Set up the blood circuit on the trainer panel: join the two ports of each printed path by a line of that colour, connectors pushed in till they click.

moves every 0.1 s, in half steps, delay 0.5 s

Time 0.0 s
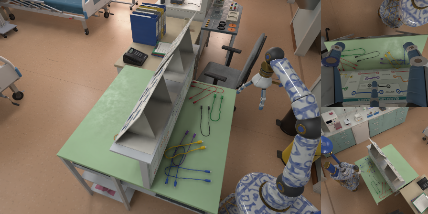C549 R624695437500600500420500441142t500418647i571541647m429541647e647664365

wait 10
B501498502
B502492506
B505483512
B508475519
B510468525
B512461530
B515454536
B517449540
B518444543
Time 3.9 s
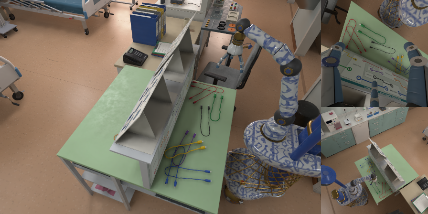C549 R608695505500600500468500405142t500418647i571541647m429541647e667664459

R495510504498506499500t500506500i495497500m505497500
R491518507497510498500t500512500i490494500m510494500
R488526512497514498500i490494500m510494500
R486530512495516497500t500509499i491495499m509495499
R483536513493520496500t500506500i491495500m509495500
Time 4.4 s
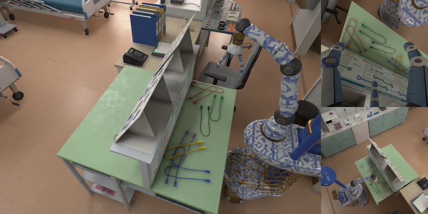C549 R608695505500600500468500405142t500418647i571541647m429541647e667664460

R480544518493524496500t500505500i490495500m510495500
R476552521491530495500t500506500i490494500m510494500
R471562525491534495500t500507500i490494500m510494500
R465574531489540496500t500508500i490494500m510494500
R464582532485544498500t500508500i490494500m510494500
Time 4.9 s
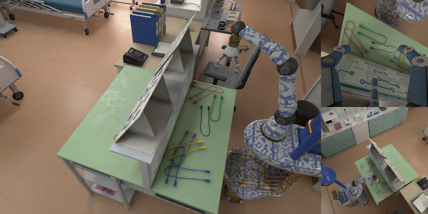C549 R605702507503600496457497410119t500432647i558534647m442534647e665666462

R463586534485548498500t500508500i490494496m510494496
R465586535484548500500t500508500i490494492m510494492
R469586533483548501500t500509500i490494488m510494488
R472586532485548502500t500509498i490494489m510494489
R473586533485548505500t500512493i490494493m510494493
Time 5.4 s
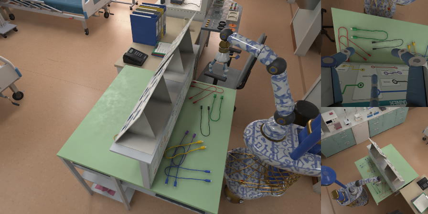C549 R597719514505599485430492429090t500442647i544525647m456525647e656671470

R473588530485548505500t500512489i490495497m510495497
R469588533486546508500t500512488i491495499m509495499
R464586532486546508500t500511492i495497500m505497500
R463584534488548509500t500508496i496497500m504497500
R461584535488546512500t500507499
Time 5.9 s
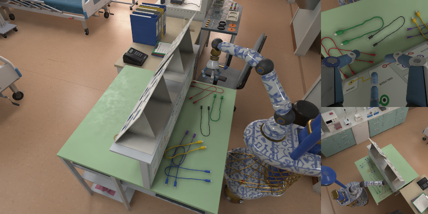C549 R587744522494595469406485470057t500455646i528516634m472516634e648682482

R460584532490542513500t500505500i498499500m502499500
R460584527493538512500t500505500
R464580518495530509500t500506500
R467572513498522508500t500504498i495497497m505497497
R474560508499514506500t500502500i499500500m501500500
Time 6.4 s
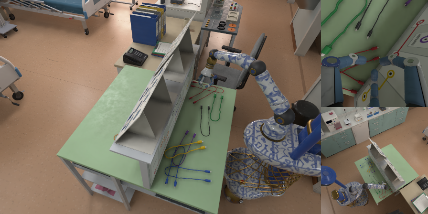C549 R577768531473589463404478517030t500472633i518510633m482510633e645692492

R484546504500508504500t500502499i497498498m503498498
R490524501501504503500t500501501i502501501m498501501
R497506498502502501500
R500498500
hold
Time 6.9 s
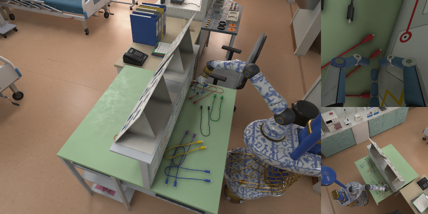C549 R567790537457584467415474545020t500480632i515509632m485509632e642703499

R500500500
R498502496
R494504494
R494504494
R494504494
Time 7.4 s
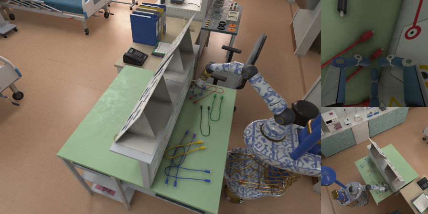C549 R565795537455583469416472548021t500481633i516509632m484509632e640706500

R492506493
R492508493
R494506494
R494506494
R496506495
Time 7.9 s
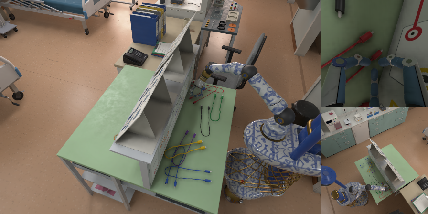C549 R564796536455583469416472547021t500481633i516509632m484509632e640707500

R497508498
R500506500
R500506500
R500504500
R500504500
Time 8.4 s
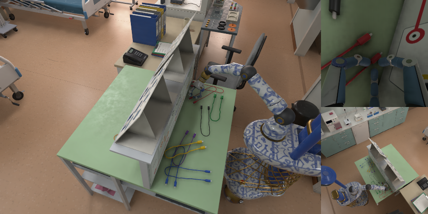C549 R562798534455583469416472547021t500481633i516509632m484509632e639708500

R500504500
R500506500
R500500500
hold
Rt500499500
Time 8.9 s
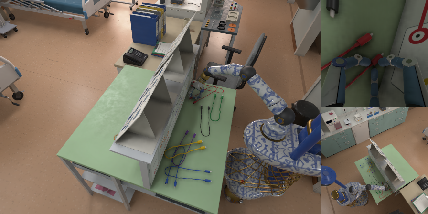C549 R562799534455583469416472547021t500481633i516509632m484509632e638709500

hold
hold
hold
R500502500t500503500i497498500m503498500
R500504500t500504500i496498500m504498500
R500506500i496498500m504498500
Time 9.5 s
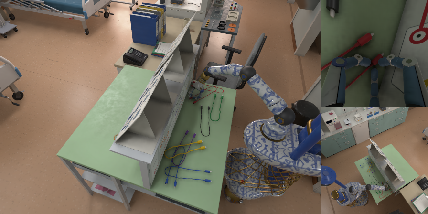C549 R562800534455583469416472547021t500481632i516509632m484509632e638709500

R500508500t500504501i500500501m504498500
Rt500499500m504498500
Rm504498500
Rt500498500i500499500m504498500
Rm504497500
R500500500m504497500
R500494500t500501500i498499499m502499498
R498486499t500504498i494497497m504497495
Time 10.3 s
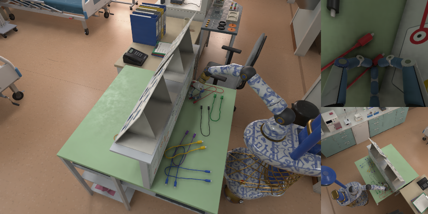C549 R562800534455583469416472548014t500485633i515509633m489506633e638709500

R498478499m503498496
R500476500t500503499i497499499m502499499
R500476500m500500501
R500484500t500501500m501500500
Rt500500501i500500502m499500502
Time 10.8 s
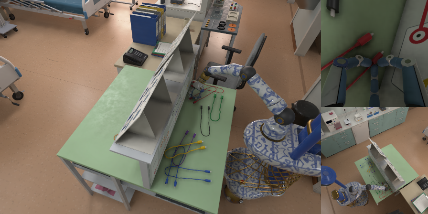C549 R562798534455583469416472547009t500485632i513507632m494504631e639708500

Rt500503501i498499502m501499502
Rt500504501
Rt500504501i496498501
Rt500500501i499500500m497502500
R506502506500498500500t500493500i505503500m491505500
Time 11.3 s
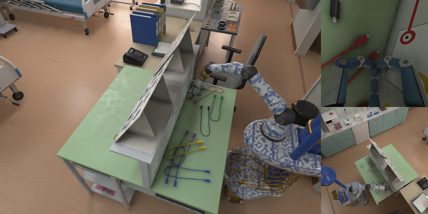C549 R562794534455583469416472547004t500488631i511506631m496503631e639706499

R513504513500496500500t500491499i508504499m489506499
R512502512500496500500t500492499
R504500505
hold
hold
hold
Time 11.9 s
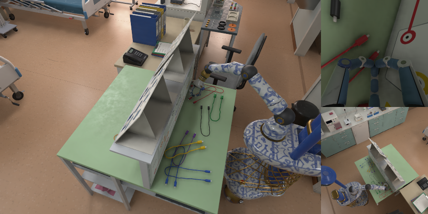C549 R562794534455583468416472547004t500489633i509506633m493504633e639706499

R499502497
R497504493500498500500
R495504492
R497504493500498500500
R497504493500496500500
R495504492
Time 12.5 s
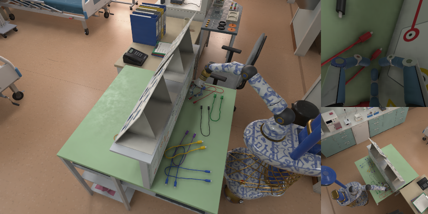C549 R564794536455583468415472545022t500481632i517509632m484509632e640707500

R497504493
R498506496
R498506499
R500506500
R501504498
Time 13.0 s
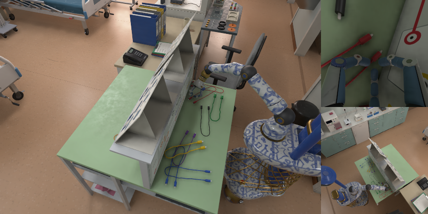C549 R563796534456583467414472544022t500481632i517509632m484509632e639708500

R501504498
R500504500
R500504500
R500504500
R500506500
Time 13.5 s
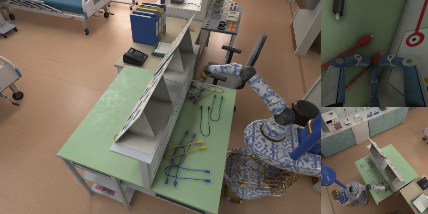C549 R562797534456583467414472543022t500481632i517509632m484509632e639709500

R500506500
R500506500t500502500i499500500m501500500
R500506500t500505500i496498500m504498500
R500500500t500505500
Rt500504500i496498500m504498500
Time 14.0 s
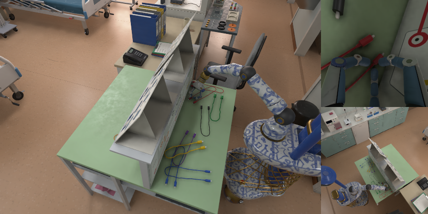C549 R562799533456583466414472543022t500481632i517509632m484509632e638709500

Rt500504500i501500500m504498500
Rt500504500i501500500m504498500
Rt500504500m504497500
Rt500504500m504497500
Rt500504500m504497500
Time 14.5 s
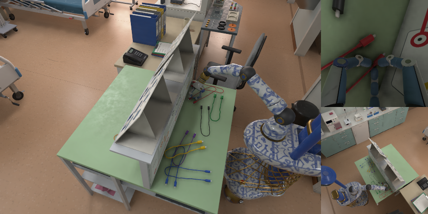C549 R562800533456584466414473543016t500485632i514508633m486508632e638710501

R500502500t500501499i497499499m502498498
R500504500t500504497i493497497m505496496
Rt500505496i491496496m507495494
hold
hold
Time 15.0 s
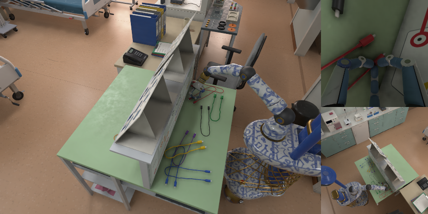C549 R562800533456583467414472543009t500490633i514508633m491505633e638710501

R500502500i496497499
R500496500i499499500m506495495
R500488500m507495495
R500482500t500505497i499499500
R500478500
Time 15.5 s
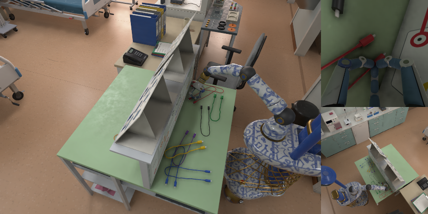C549 R562800533456583467414472543005t500490633i510506630m492505633e638710501

R500476500
R500476500
R500484500
hold
hold
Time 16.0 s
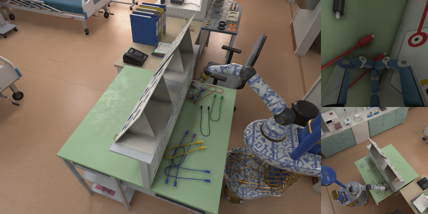C549 R562797533456583467414472543002t500491633i507504629m492506633e639708500

hold
R505478499t500509494i494497497m512492491
R511454497499502502500t500513490i489494492m517489485
R520442493498504503500t500514489i489493491m518488483
R526438492496506502500i489493491m518487483
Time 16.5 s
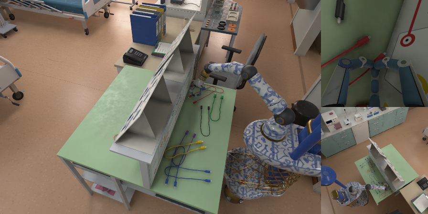C549 R562793533456583467414472543002t500491633i507504629m492506633e639706499

R526432492496510502500t500513491i490494492m517488485
R526428492498512503500t500510493i493496495m513490489
R527426493497514505500m513489488
R527428493494518506500
R529428494496518507500
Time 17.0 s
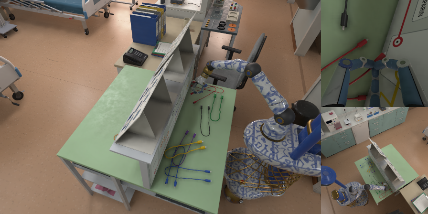C549 R565783533454582467416471545000t500492633i506503629m493507633e642700497

R530428492496518507500
R527428493496518507500
R525426494496518507500
R519426495496516507500
R513426498498516508500
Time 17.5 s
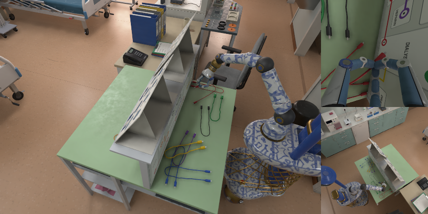C549 R573763531446579472425469558000t500492633i506503630m494507634e652685490

R509426501498518508500
R507426500498518508500
R506428501498518508500t500512491i491495492m515488486
R502428504498518508500t500513490i489494491m517487484
R500428504498516508500t500512491i490494492m516488485
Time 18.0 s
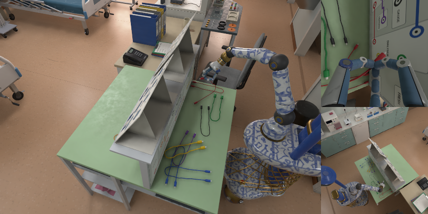C549 R579743530436574480438466571000t500492633i506503630m494507634e663673480

R499428506500516507500t500510493i492496494m513489488
R496430507500516507500
R494430506500516507500
R495432509500516507500
R498432508500516507500
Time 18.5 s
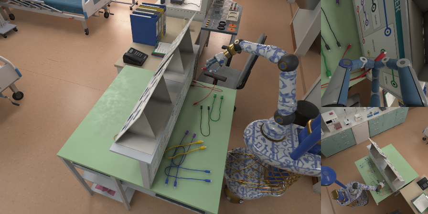C549 R580722531428569490454464581000t500492633i506503630m494507634e670667471

R500434507500514507500t500512491i491495492m515488486
R506434506500514507500t500513490i489494491m517487484
R511436504500514507500t500514489i488493489m518486482
R515438502500514507500
R518438501501514505500t500511492i492495493m514488487
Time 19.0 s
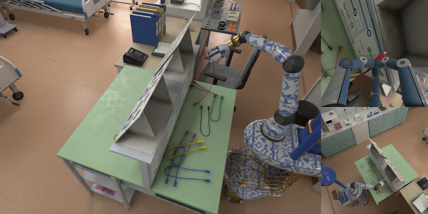C549 R579703533423564502470461587000t500492633i506503630m494507634e673664465

R521440501501512505500i492496494m513489488
R521440501501512505500
R521444501501512505500
R519444500501512505500
R521444501501512505500
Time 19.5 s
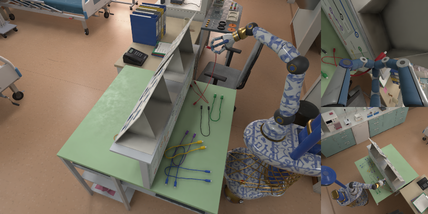C549 R582685534420559512484460590000t500493633i506503630m494507634e676662460

R521448501501512505500
R517454499501510505500i491495493m514488487
R510474499t500513491i489494491m516487485
R502492501500502500500t500514490i488493490m517486483
Rt500514489i487493489m518486482
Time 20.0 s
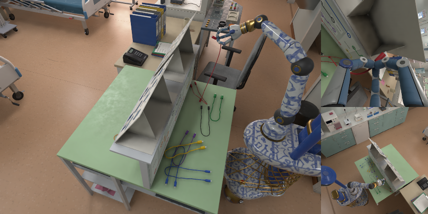C549 R587669535420555522497458591000t500493633i506503630m494507634e679661456

Rt500515488
hold
hold
hold
hold
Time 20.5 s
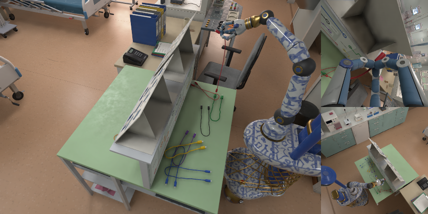C549 R590661535420553528503458591000t500493633i506504630m494507634e680661455

hold
hold
hold
hold
hold
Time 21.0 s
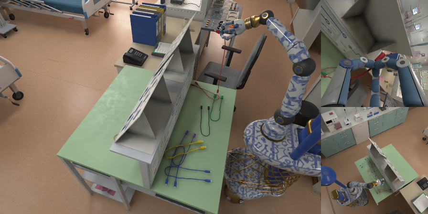C549 R590661535420553528503458591000t500493633i506504630m494507634e680661455

hold
hold
hold
hold
hold
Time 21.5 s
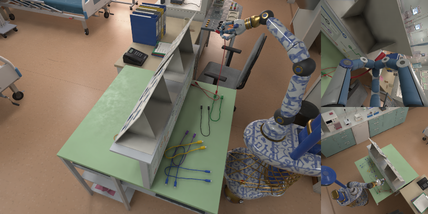C549 R590661535420553528503458591000t500493633i506504630m494507634e680661455

hold
hold
hold
hold
hold
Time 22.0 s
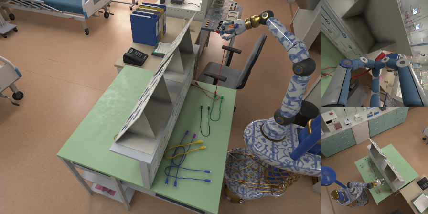C549 R590661535420553528503458591000t500493633i506504630m494507634e680661455

hold
hold
hold
hold
hold
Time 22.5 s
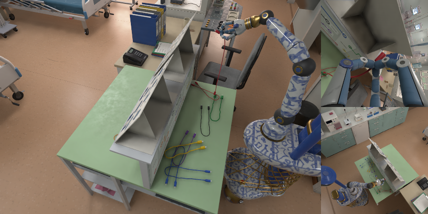C549 R590661535420553528503458591000t500493633i506504630m494507634e680661455

hold
hold
hold
hold
hold
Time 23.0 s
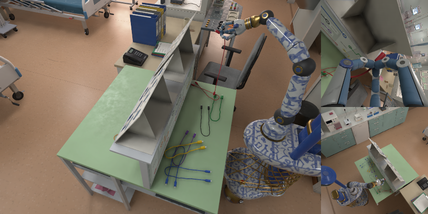C549 R590661535420553528503458591000t500493633i506504630m494507634e680661455

hold
hold
hold
hold
hold
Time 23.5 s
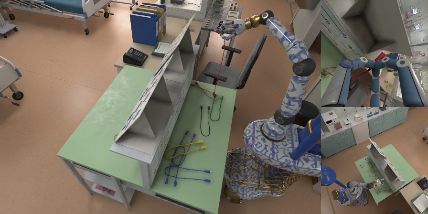C549 R590661535420553528503458591000t500493633i506504630m494507634e680661455

hold
hold
hold
hold
hold
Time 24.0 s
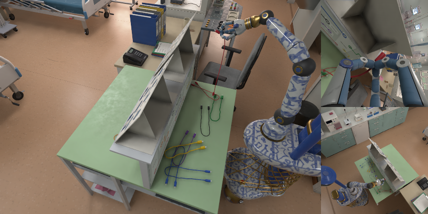C549 R590661535420553528503458591000t500493633i506504630m494507634e680661455

hold
hold
hold
hold
R498500480
R497500458497500498500
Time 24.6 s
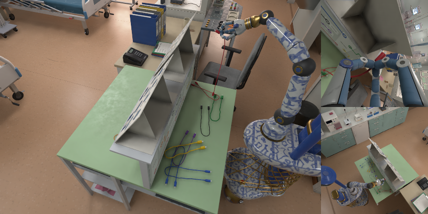C549 R590661535420553528503458591000t500493633i506504630m494507634e680661455

R496498437495500497500
R493500426495498497500
R491498418493498496500
R491498413493500496500
R491500413493500496500
R493500414492498498500
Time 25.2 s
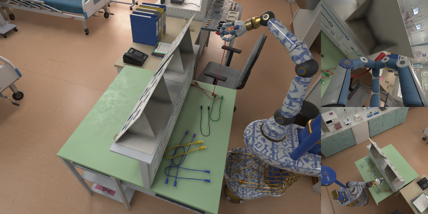C549 R589661529420554527503459591000t500493633i506504630m494507634e682660452

R492500416492498498500
R490498415493498496500
R491498413493498496500
R492500416493500496500
R492500416493500496500
